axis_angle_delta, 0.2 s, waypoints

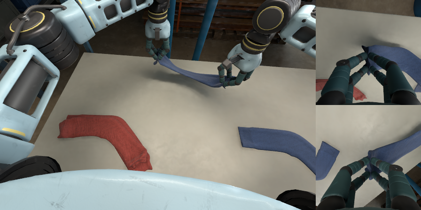R 466 -201 966, 0 0 -100, 78 63 0, 0, tips 19 -4 132, 19 12 131, -19 14 131, -19 -3 131. L 572 64 967, 0 0 -100, 9 -100 0, 0, tips 18 7 132, 19 -9 132, -19 -8 132, -19 9 132. Base. Head 7 60. Camera 121 9 1346, 49 6 -87, 12 -99 0

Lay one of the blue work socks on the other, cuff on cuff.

right position: 0.1 0.0 -0.1; rotation: 0.97 0.23 0.07 0.1; gripper: 0.0; thumb: 0.0 1.0 -0.5; index: 0.0 -1.6 -0.6; middle: 0.0 -1.3 -0.5; ring: 0.0 1.2 -0.6
left position: 0.1 0.0 -0.1; rotation: -0.65 -0.72 -0.22 0.2; thumb: 0.0 -1.3 -0.6; index: 0.0 1.7 -0.8; middle: 0.0 1.6 -0.8; ring: 0.0 -1.7 -0.8
base: -2.6 -4.3 -0.5
